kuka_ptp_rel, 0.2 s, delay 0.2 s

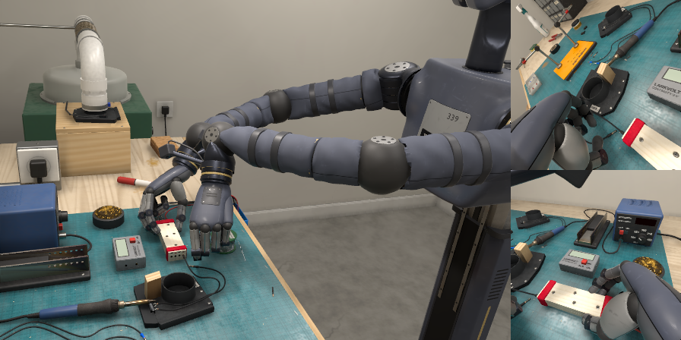R joints 67 36 -74 75 73 -38 48, 689 -102 22, -1 59 -81, 100 1 0, 30, tips 16 24 124, 23 69 125, 6 69 125, -10 42 56, -22 42 51. L joints 84 -6 -94 47 55 -102 118, 650 25 31, 0 0 -100, -40 -92 0, 6, tips 18 -32 106, 18 -62 108, 6 -43 74, -10 -40 66, -22 -40 59. Torso joints 698. Camera 860 745 533, -36 -85 -39, -93 35 9

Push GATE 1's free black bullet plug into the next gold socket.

R: GRIP(14.9)
L: PTP_REL {A1 -1.11, A2 -0.36, A3 -0.30, A4 -0.91, A5 -0.62, A6 0.99, A7 0.14}
L: GRIP(6.1)
